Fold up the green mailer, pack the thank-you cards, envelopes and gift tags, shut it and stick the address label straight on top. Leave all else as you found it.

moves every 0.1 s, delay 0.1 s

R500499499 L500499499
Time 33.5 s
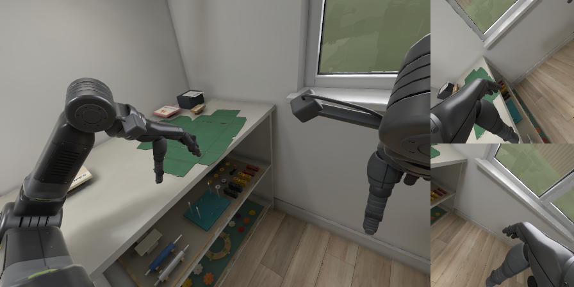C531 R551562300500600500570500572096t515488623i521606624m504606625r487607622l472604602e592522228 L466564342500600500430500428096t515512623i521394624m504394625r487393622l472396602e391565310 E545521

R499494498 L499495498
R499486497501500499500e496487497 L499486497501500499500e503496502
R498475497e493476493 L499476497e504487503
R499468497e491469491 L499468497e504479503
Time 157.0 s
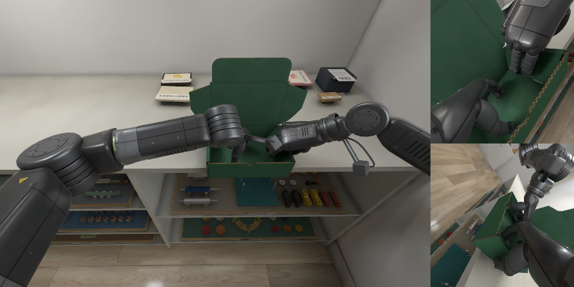C545 R549601346494591541400493501031t516526624i524573625m506571624r490541563l478540557e623566268 L517606347500600500462500407062t515492624i524415625m506414625r490460566l479461560e430565306 E500536

R502500500502500497500t500503500i500496500 Lt500501500
Rt500503499i500495500m500497500
Rt500504499i499494500m500497500r500500499
Rt500505499i499494499m500496499l501500499 Lm501494501
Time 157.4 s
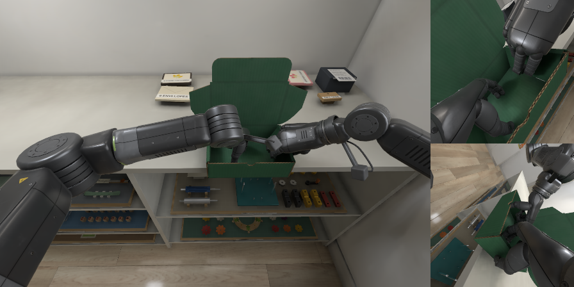C545 R550602345499590544400498501025t516529624i524570625m506569625r490541563l478540557e623565268 L517606347500600500462500407063t515492624i524415625m506414625r490460566l479461560e430565306 E500536

R499499500t500506499i499494499m500496499 L499499500500500500500
Rt500507499i500494499m500496499r500500499 Lt500499500
Rt501508498i500493499m500495499l500500499
Rt501511497i499493498m500495499r500500499
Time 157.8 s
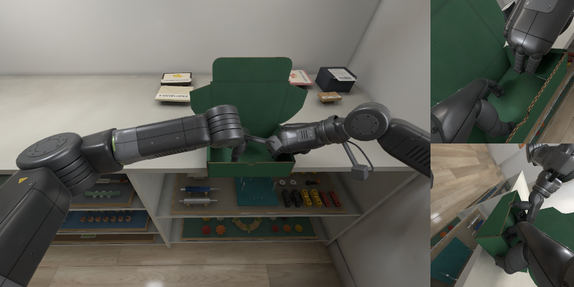C545 R550602345499590544400498501021t515531623i524567625m506565624r490541562l479540556e623565267 L517606346500600501462501407065t515492624i524415625m507410626r490460566l479461560e430565306 E500536

Rt501513496i499492498 L499500498m500499501
Rt501514496i499491498m500495498l500500499 L499501498m500501500
R499499498501500499500t501515496m500494498r500501499 L498505497498500500500m500502500
Rt501516495i499490498m500493498 L497508497496500500500m500503500
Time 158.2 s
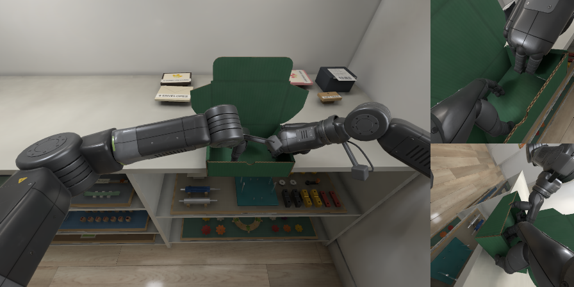C545 R550601345499590544400498501019t516531623i524567625m506564624r490541561l479540555e623565267 L517606346500600501462501407064t515491624i524415625m507410626r490460566l479461560e430565306 E500536

R499499498501500498500t501517494i499489497 L497508497m500503500
R500499499t502519494i499488497m499492497r500500499 Lt499501500m500505501
Rt502520493m499491497l500500499 Lm500506501
R500498499t502522493i498488497 Lm500507501
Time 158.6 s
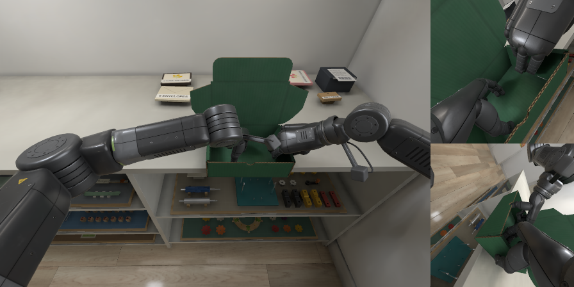C545 R550602345500589545400500501018t516532624i524566625m506564625r490542561l478540555e623565267 L517606346501600500462500407064t515491624i524415625m507409625r490460566l479461560e430565306 E500536

R501498499 Lm500503501
R501497499t502523491i498486496m500490496r500500499l501501499 Lt500496500i500502500
Lt500491500i500504500m499505500r500500497l500499498
Rt502524490i498484495m500488495 Lt500489500i500505500m499506500l501500497
